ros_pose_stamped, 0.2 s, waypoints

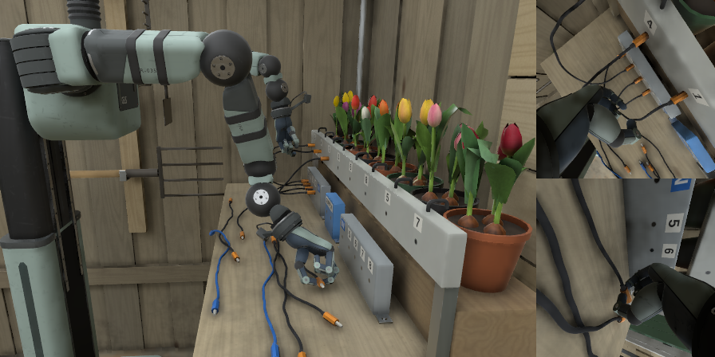R 537 -276 817, 4 -58 -81, 100 6 1, 1, tips 15 30 89, 15 48 91, 5 38 53, -9 36 47. L 554 221 983, 30 -70 -65, 9 -66 75, 12, tips 14 -22 90, 14 -57 91, 6 -37 63, -8 -34 55. Base. Camera 405 -891 1198, 5 96 -26, 100 -6 -1
right_pose: {position: {x: 0.5371, y: -0.2758, z: 0.8174}, orientation: {x: 0.652, y: 0.694, z: -0.207, w: 0.224}}
right_gripper: {position: 0.0005}
right_thumb: {thumb_x: 0.0147, thumb_y: 0.0300, thumb_z: 0.0888}
right_index: {index_x: 0.0154, index_y: 0.0483, index_z: 0.0910}
right_middle: {middle_x: 0.0052, middle_y: 0.0378, middle_z: 0.0530}
right_ring: {ring_x: -0.0086, ring_y: 0.0355, ring_z: 0.0473}
left_pose: {position: {x: 0.5540, y: 0.2213, z: 0.9826}, orientation: {x: 0.903, y: 0.104, z: 0.117, w: 0.400}}
left_gripper: {position: 0.0121}
left_thumb: {thumb_x: 0.0139, thumb_y: -0.0223, thumb_z: 0.0903}
left_index: {index_x: 0.0142, index_y: -0.0572, index_z: 0.0913}
left_middle: {middle_x: 0.0056, middle_y: -0.0367, middle_z: 0.0627}
left_ring: {ring_x: -0.0083, ring_y: -0.0335, ring_z: 0.0551}
base: {forward: 0.0000, left: 0.0000, turn_left: 0.000}

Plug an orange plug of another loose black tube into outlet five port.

right_pose: {position: {x: 0.5365, y: -0.2757, z: 0.8330}, orientation: {x: 0.601, y: 0.741, z: -0.185, w: 0.233}}
right_gripper: {position: 0.0000}
right_thumb: {thumb_x: 0.0167, thumb_y: 0.0404, thumb_z: 0.0839}
right_index: {index_x: 0.0184, index_y: 0.0353, index_z: 0.0839}
right_middle: {middle_x: 0.0052, middle_y: 0.0378, middle_z: 0.0521}
right_ring: {ring_x: -0.0086, ring_y: 0.0360, ring_z: 0.0461}
left_pose: {position: {x: 0.5538, y: 0.2207, z: 0.9835}, orientation: {x: 0.902, y: 0.103, z: 0.119, w: 0.401}}
left_gripper: {position: 0.0129}
left_thumb: {thumb_x: 0.0138, thumb_y: -0.0224, thumb_z: 0.0903}
left_index: {index_x: 0.0145, index_y: -0.0577, index_z: 0.0913}
left_middle: {middle_x: 0.0056, middle_y: -0.0367, middle_z: 0.0628}
left_ring: {ring_x: -0.0083, ring_y: -0.0338, ring_z: 0.0550}
base: {forward: 0.0003, left: 0.0000, turn_left: -0.001}
